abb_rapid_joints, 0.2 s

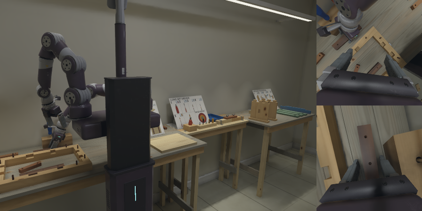R joints -48 87 -4 58 40 19 105, 434 291 841, 11 43 -90, 99 -7 9, 59. L joints 37 4 30 132 55 24 35, 285 264 1041, 19 -28 -94, -82 -57 0, 94. Torso joints 814. Base. Camera -1070 455 1414, 81 -55 -20, -56 -83 2
T_ROB_R: MoveAbsJ [-47.6,87.2,-4.5,58.4,39.5,19.4,105.0], vmax, fine, tool0;
T_ROB_R: g_MoveTo 59.0;
T_ROB_L: MoveAbsJ [37.0,4.1,30.2,132.2,55.5,24.4,34.9], vmax, fine, tool0;
T_ROB_L: g_MoveTo 94.0;
Set_torso [813.7];
Set_base [0.0,0.0,0.0];

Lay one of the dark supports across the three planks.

T_ROB_R: MoveAbsJ [-47.8,87.3,-4.7,58.3,38.0,19.2,106.3], vmax, fine, tool0;
T_ROB_R: g_MoveTo 19.0;
T_ROB_L: MoveAbsJ [37.1,4.1,30.2,132.2,55.5,24.4,34.8], vmax, fine, tool0;
Set_base [0.0,0.1,0.0];
